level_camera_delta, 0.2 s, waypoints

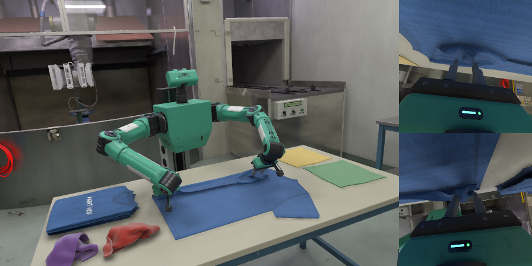R -210 543 1137, -30 55 78, -93 0 -36, 35. L 253 527 1261, -24 74 63, -94 0 -35, 35. Base. Camera 1383, -2 23 97, 100 7 0

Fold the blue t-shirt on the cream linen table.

R502498497497500499500 L501499497498500499500
